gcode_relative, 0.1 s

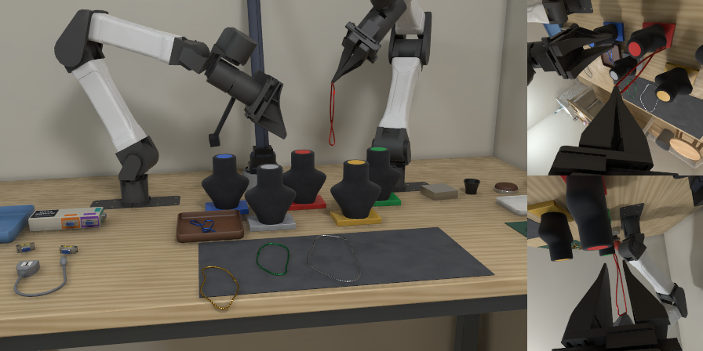R 118 26 157, -2 84 -54, -100 -3 -1, 21. L 124 144 270, 16 -67 -73, 33 73 -60, 0. Camera 1274 -144 389, -96 11 -27, 12 99 -2

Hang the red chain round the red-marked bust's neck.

T2 G91 G1 X-9.7 Y-14.2 Z0.5 A1.9 B2.6 C0.0 S2.3
